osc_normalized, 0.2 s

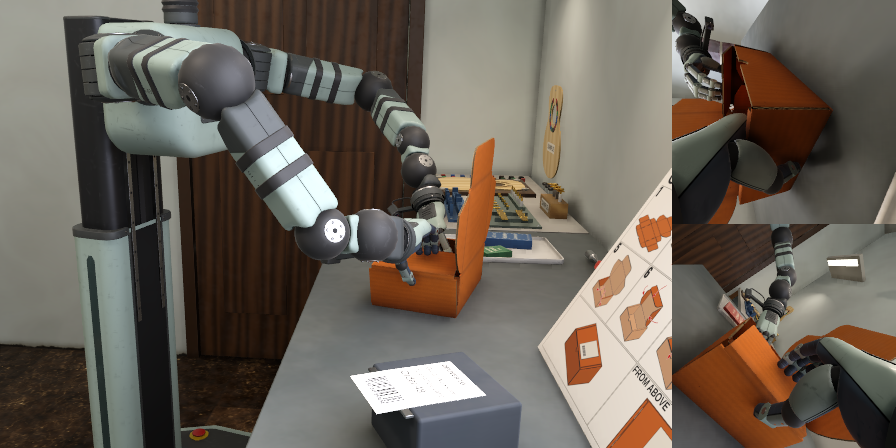R 528 -105 80, 16 56 -81, 6 82 57, 48, tips 12 9 104, 17 69 106, 3 69 105, -11 70 102. L 538 95 19, 48 1 -87, -4 100 0, 3, tips 11 -31 102, 19 -46 103, 4 -48 103, -10 -50 101. Base. Camera 736 -1059 390, -33 91 -25, 94 34 1

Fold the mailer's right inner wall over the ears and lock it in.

[-0.003, -0.004, -0.061, -0.240, 0.021, -0.007, -0.14, 0.000, 0.000, 0.000, 0.000, 0.000, 0.000, 0.000, 0.000, 0.000, 0.000, 0.000, 0.000, 0.000, 0.000, 0.000, 0.000, 0.000, 0.000, 0.99, 0.000, 0.000, 0.000, 0.000, 0.000, 0.000, 0.000, 0.000, 0.000, 0.000, 0.000, 0.000, 0.000, 0.000, 0.000]
